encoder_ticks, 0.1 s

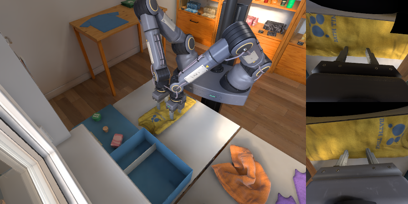R joints 4 36 10 125 -54 33 -23, 361 -172 25, 0 0 -100, 97 -23 0, 55. L joints -32 57 8 99 -35 42 -36, 386 -72 26, 0 0 -100, -97 23 0, 55. Torso joints 506. Base. Camera 977 216 814, -55 -41 -72, -54 84 -6
2089,2454,2164,3472,1438,2426,1785,55,1685,2699,2140,3173,1651,2529,1633,55,506,0,0,2048

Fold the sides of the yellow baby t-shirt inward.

2084,2470,2149,3472,1418,2409,1800,55,1684,2715,2133,3172,1644,2513,1638,55,506,0,0,2048
